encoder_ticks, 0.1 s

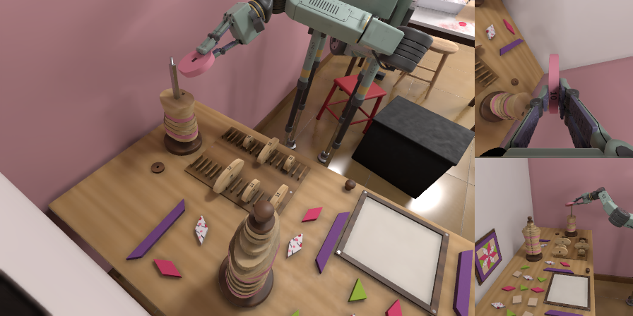R joints -31 109 70 116 -56 -70 37, 755 -312 361, 81 -41 -41, 21 -45 87, 15. Torso joints 593. Base. Camera 1310 16 695, -61 -24 -76, -43 90 6
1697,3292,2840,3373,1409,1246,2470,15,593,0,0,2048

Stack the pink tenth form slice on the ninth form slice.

1800,3263,2874,3401,1620,1109,2264,8,592,0,0,2048
